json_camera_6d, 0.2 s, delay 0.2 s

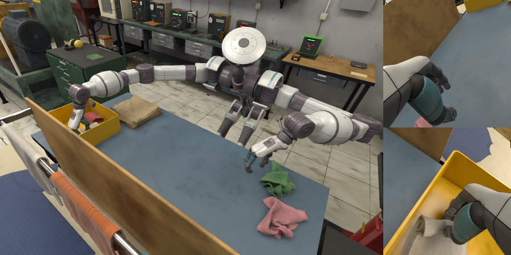R -623 37 1186, 15 61 78, -59 69 -43, 3, tips 16 47 152, 30 69 153, 6 72 155. L 287 170 889, -5 79 61, 95 -15 28, 46, tips 21 -25 153, 30 -91 155, 6 -91 154. Base. Camera 825, 5 -79 -61
{"right": {"position": [-0.623, 0.037, 1.186], "rotation": [0.795, 0.396, -0.460, -0.589, 0.686, -0.428], "gripper": 0.003, "thumb": [0.016, 0.047, 0.152], "index": [0.030, 0.069, 0.153], "middle": [0.006, 0.072, 0.155]}, "left": {"position": [0.287, 0.170, 0.889], "rotation": [-0.313, -0.594, 0.741, 0.948, -0.154, 0.278], "gripper": 0.046, "thumb": [0.021, -0.025, 0.153], "index": [0.030, -0.091, 0.155], "middle": [0.006, -0.091, 0.154]}, "base": [0.000, 0.000, 0.000]}

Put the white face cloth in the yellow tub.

{"right": {"position": [-0.626, 0.038, 1.184], "rotation": [0.794, 0.399, -0.460, -0.607, 0.567, -0.557], "gripper": 0.016, "thumb": [0.022, 0.038, 0.153], "index": [0.030, 0.077, 0.154], "middle": [0.006, 0.077, 0.154]}, "left": {"position": [0.287, 0.170, 0.889], "rotation": [-0.313, -0.594, 0.741, 0.948, -0.154, 0.278], "gripper": 0.047, "thumb": [0.021, -0.025, 0.153], "index": [0.030, -0.091, 0.155], "middle": [0.006, -0.092, 0.154]}, "base": [0.000, 0.000, 0.000]}
